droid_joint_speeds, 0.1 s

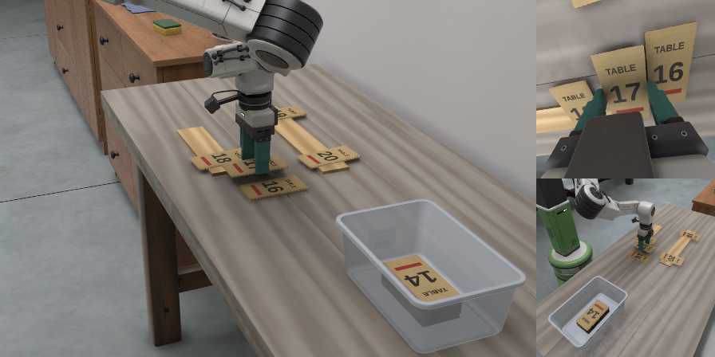R joints 49 80 -130 132 54 -70 94, 664 51 836, 0 -1 -100, 0 -100 1, 66. Torso joints 485. Base. Camera 113 -1283 1498, 36 82 -44, 92 -40 0

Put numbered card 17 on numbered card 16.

[0.26, 0.10, -0.07, -0.05, 0.02, 0.14, -0.29, 0.32, 0.000, 0.000, 0.000, 0.00]
